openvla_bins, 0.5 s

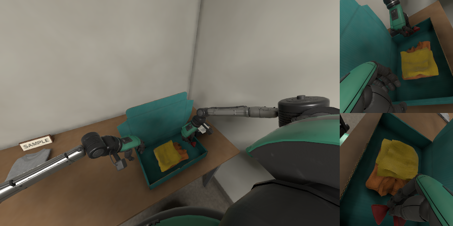R 122 174 708, 21 69 69, -95 31 -2, 0, tips 14 39 126, 25 50 126, 5 53 127, -10 42 56, -22 41 51. L -154 193 527, -1 74 67, -63 52 -58, 31, tips 15 -24 124, 21 -70 125, 4 -70 125, -12 -71 121, -28 -72 109. Base. Head -26 41. Camera 687, 0 -75 -66

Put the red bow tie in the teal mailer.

125 136 141 127 115 119 0 128 128 128 128 128 128 128 128 128 128 128 128 128 128 128 128 128 128 128 128 128 83 128 128 128 128 128 128 128 128 128 128 128 128 128 128 128 128 128 128 128 128
